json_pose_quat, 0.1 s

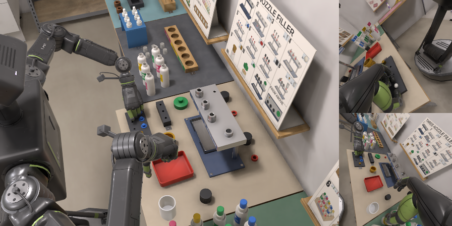R 372 -159 316, -1 -1 -100, 76 65 -1, 72, tips 15 3 125, 24 90 126, 6 90 126, -10 40 66, -22 39 59. L 355 318 8, 0 0 -100, -1 100 0, 12, tips 17 -28 107, 18 -65 108, 7 -44 74, -10 -40 66, -22 -39 60. Base. Camera 287 -735 1151, 15 66 -74, 96 -27 -5
{"right": {"position": [0.372, -0.159, 0.316], "rotation": [0.001, -0.420, -0.907, 0.005], "gripper": 0.072, "thumb": [0.015, 0.003, 0.125], "index": [0.024, 0.090, 0.126], "middle": [0.006, 0.090, 0.126], "ring": [-0.010, 0.040, 0.066], "little": [-0.022, 0.039, 0.059]}, "left": {"position": [0.355, 0.318, 0.008], "rotation": [0.001, -0.004, 1.000, -0.001], "gripper": 0.012, "thumb": [0.017, -0.028, 0.107], "index": [0.018, -0.065, 0.108], "middle": [0.007, -0.044, 0.074], "ring": [-0.010, -0.040, 0.066], "little": [-0.022, -0.039, 0.060]}, "base": [0.000, 0.000, 0.000]}

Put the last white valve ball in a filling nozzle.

{"right": {"middle": [0.006, 0.091, 0.126], "little": [-0.021, 0.039, 0.059]}, "left": {"position": [0.354, 0.319, 0.007], "gripper": 0.004, "thumb": [0.017, -0.033, 0.106], "index": [0.018, -0.060, 0.108], "middle": [0.007, -0.044, 0.073], "little": [-0.021, -0.039, 0.060]}}
